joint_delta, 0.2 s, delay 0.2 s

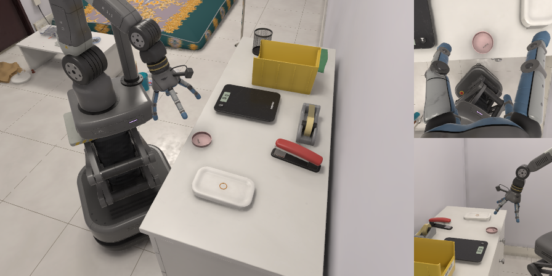R joints -38 -2 127 0 37 131, 283 210 121, 24 20 -95, -2 -98 -21, 126, tips 0 -73 123, 93 0 111, 0 72 123, -93 0 112. Torso joints 38. Camera 953 -4 683, -64 30 -71, 44 90 -2

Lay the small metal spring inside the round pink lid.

done
